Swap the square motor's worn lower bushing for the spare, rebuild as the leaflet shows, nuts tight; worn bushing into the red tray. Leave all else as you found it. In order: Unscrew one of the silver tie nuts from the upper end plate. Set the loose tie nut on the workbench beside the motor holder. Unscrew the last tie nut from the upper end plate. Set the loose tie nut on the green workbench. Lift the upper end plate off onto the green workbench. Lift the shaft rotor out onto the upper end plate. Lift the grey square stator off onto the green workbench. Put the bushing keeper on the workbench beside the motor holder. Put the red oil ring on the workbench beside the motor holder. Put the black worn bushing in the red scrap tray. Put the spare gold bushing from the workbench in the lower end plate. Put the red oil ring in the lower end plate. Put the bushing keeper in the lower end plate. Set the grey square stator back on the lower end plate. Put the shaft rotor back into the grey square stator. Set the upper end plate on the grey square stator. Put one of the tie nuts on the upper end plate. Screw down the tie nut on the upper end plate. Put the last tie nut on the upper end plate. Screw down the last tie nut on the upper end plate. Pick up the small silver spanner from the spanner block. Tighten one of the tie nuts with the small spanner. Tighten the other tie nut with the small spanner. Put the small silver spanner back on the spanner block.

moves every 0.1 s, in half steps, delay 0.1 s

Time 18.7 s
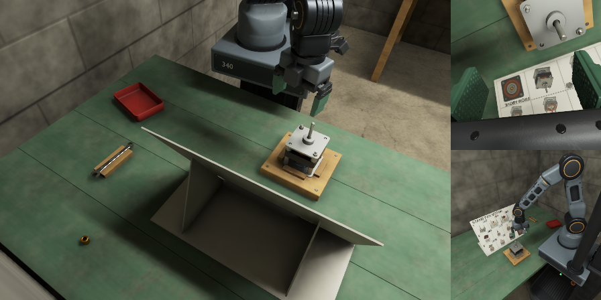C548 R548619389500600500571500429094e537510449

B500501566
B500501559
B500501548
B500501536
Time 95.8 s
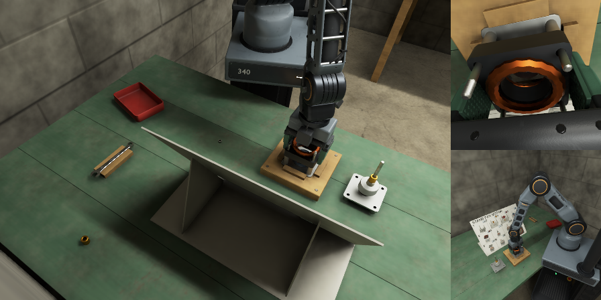C548 R555654382500600500583500444080e548527419

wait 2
R501476502
R501450502
R500434500
R498428501
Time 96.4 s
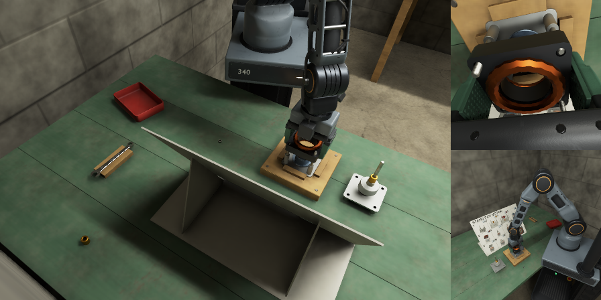C548 R555647383500600500583500444080e547524422

R496422501
R488426503
R457458516
R422492527
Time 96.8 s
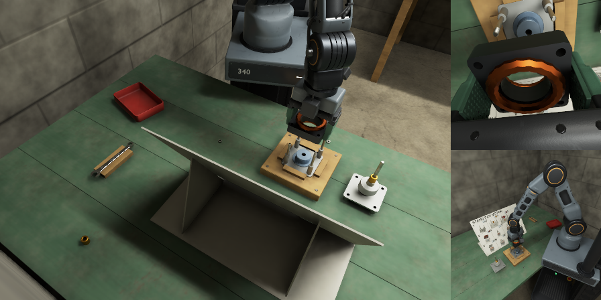C548 R553632383500600500583499444080e544516434

R401514534
R398524535501498502500
R394526536
R394526536
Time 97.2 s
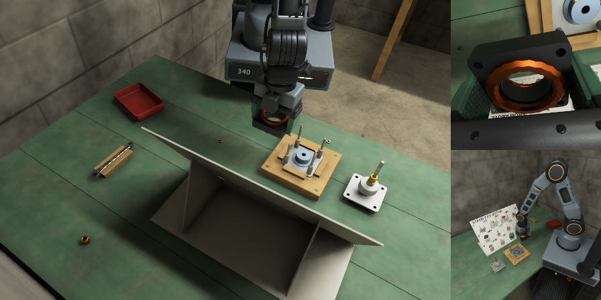C548 R532636391500600500583500445080e536515436

R394526538
R396526538
R394526538
R394528538
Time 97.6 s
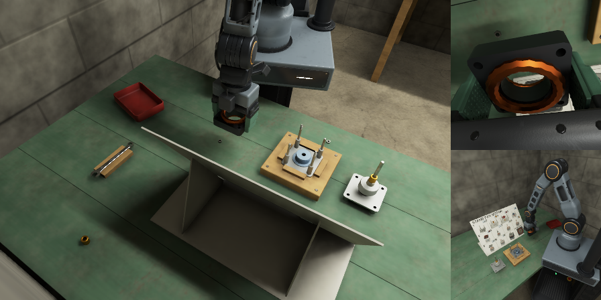C548 R509643399501600500583499445080e524517434

R392528539
R394526538
R396526536
R401532534
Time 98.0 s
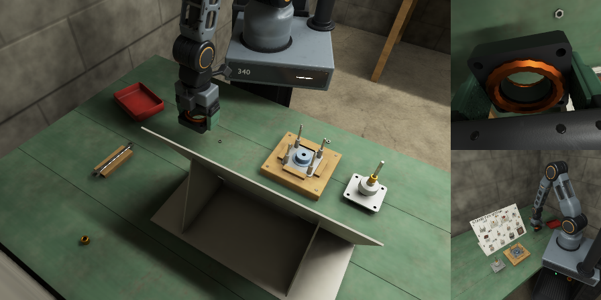C548 R486649407501600500583499445080e510521434

R434550524
R466564513
R488556503
R496538501
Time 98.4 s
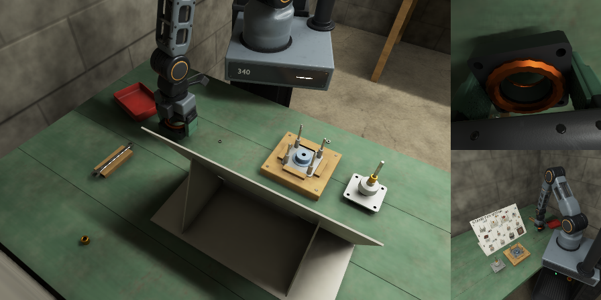C548 R474661412501600500583500445080e496531432

R500520500
R500510500
R500502500
hold
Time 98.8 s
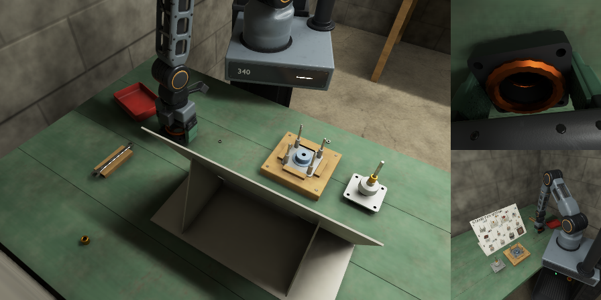C548 R474666411500600500583499445080e493535429

hold
R500496500500500500500
hold
hold
hold
R500500500500500500514
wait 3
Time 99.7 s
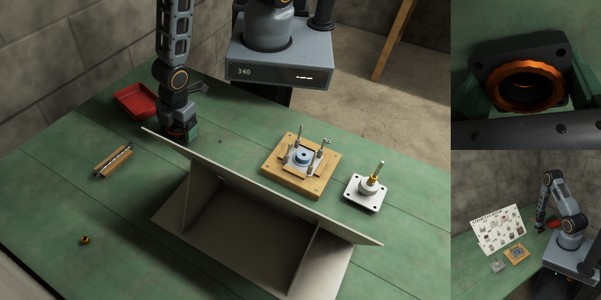C548 R474666411501600500583499445080e493535429

hold
hold
R500490500
R500468500501500502500
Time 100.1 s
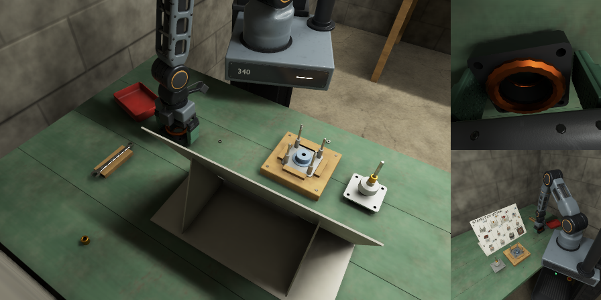C548 R474666411500600500583499445094e493535429

R502446501501500502466
R502426501
R510418497
R533420491
